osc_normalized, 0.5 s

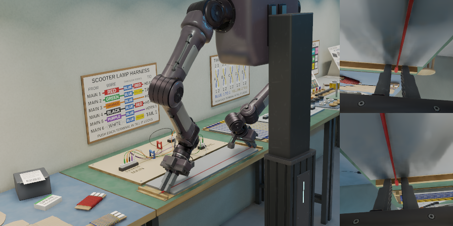R 256 -241 805, 9 -70 -71, 99 12 0, 15. L 181 356 805, -9 70 -71, -99 -13 0, 15. Base. Camera -939 1242 1442, 75 -62 -24, -65 -76 -5

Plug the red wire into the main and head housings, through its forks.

[0.002, 0.002, -0.006, 0.000, 0.000, 0.000, 1.00, 0.001, -0.003, -0.012, 0.000, 0.000, 0.000, 1.00, 0.000, 0.000, 0.000]
